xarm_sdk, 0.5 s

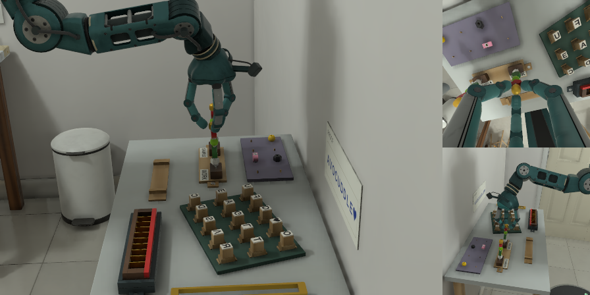R 514 77 128, -1 0 -100, -67 -74 1, 21, tips 0 -19 152, 16 9 152, -17 10 152. Base. Camera 595 -1143 601, -5 92 -40, 100 4 -3
arm.set_servo_cartesian([513.7, 77.3, 128.2, 179.6, 0.1, -42.2])
arm.set_gripper_position(123)
arm.move_thumb(0.0, -18.9, 152.1)
arm.move_index(15.9, 9.2, 152.5)
arm.move_middle(-17.1, 9.8, 152.0)
base.move(0.0, 0.0, 0.0)

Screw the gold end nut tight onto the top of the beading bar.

arm.set_servo_cartesian([515.2, 77.2, 128.4, 179.7, 0.0, 18.5])
arm.set_gripper_position(150)
arm.move_thumb(0.0, -21.1, 152.0)
arm.move_index(18.6, 10.8, 152.7)
arm.move_middle(-19.2, 10.8, 152.1)
